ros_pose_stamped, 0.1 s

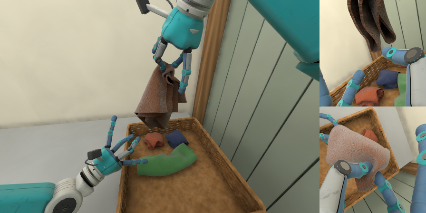R 479 41 456, 41 34 -85, 65 -76 0, 3, tips 0 -9 121, 76 0 122, 0 7 118, -75 0 122. L 439 145 229, 80 -56 23, -59 -67 45, 40, tips 0 26 123, 96 0 109, 0 -27 124, -96 0 109. Base. Head 9 29. Camera 166 14 513, 87 13 -48, 15 -99 0
right_pose: {position: {x: 0.4790, y: 0.0412, z: 0.4564}, orientation: {x: -0.902, y: -0.332, z: -0.259, w: 0.093}}
right_gripper: {position: 0.0028}
right_thumb: {thumb_x: 0.0000, thumb_y: -0.0095, thumb_z: 0.1206}
right_index: {index_x: 0.0758, index_y: 0.0000, index_z: 0.1220}
right_middle: {middle_x: 0.0000, middle_y: 0.0067, middle_z: 0.1182}
right_ring: {ring_x: -0.0753, ring_y: 0.0000, ring_z: 0.1220}
left_pose: {position: {x: 0.4385, y: 0.1450, z: 0.2295}, orientation: {x: 0.618, y: -0.040, z: 0.672, w: 0.405}}
left_gripper: {position: 0.0396}
left_thumb: {thumb_x: 0.0000, thumb_y: 0.0264, thumb_z: 0.1234}
left_index: {index_x: 0.0957, index_y: 0.0000, index_z: 0.1087}
left_middle: {middle_x: 0.0000, middle_y: -0.0266, middle_z: 0.1235}
left_ring: {ring_x: -0.0963, ring_y: 0.0000, ring_z: 0.1086}
base: {forward: 0.0000, left: 0.0000, turn_left: 0.000}
head: {pan: 0.150, tilt: 0.499}

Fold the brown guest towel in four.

right_pose: {position: {x: 0.4791, y: 0.0411, z: 0.4565}, orientation: {x: -0.902, y: -0.331, z: -0.260, w: 0.093}}
right_gripper: {position: 0.0000}
right_thumb: {thumb_x: 0.0000, thumb_y: 0.0092, thumb_z: 0.1073}
right_index: {index_x: 0.0757, index_y: 0.0000, index_z: 0.1220}
right_middle: {middle_x: 0.0000, middle_y: -0.0156, middle_z: 0.1004}
right_ring: {ring_x: -0.0753, ring_y: 0.0000, ring_z: 0.1217}
left_pose: {position: {x: 0.4500, y: 0.1320, z: 0.2260}, orientation: {x: 0.618, y: -0.041, z: 0.672, w: 0.405}}
left_gripper: {position: 0.0345}
left_thumb: {thumb_x: 0.0000, thumb_y: 0.0234, thumb_z: 0.1224}
left_index: {index_x: 0.0960, index_y: 0.0000, index_z: 0.1085}
left_middle: {middle_x: 0.0000, middle_y: -0.0220, middle_z: 0.1215}
left_ring: {ring_x: -0.0955, ring_y: 0.0000, ring_z: 0.1091}
head: {pan: 0.149, tilt: 0.501}
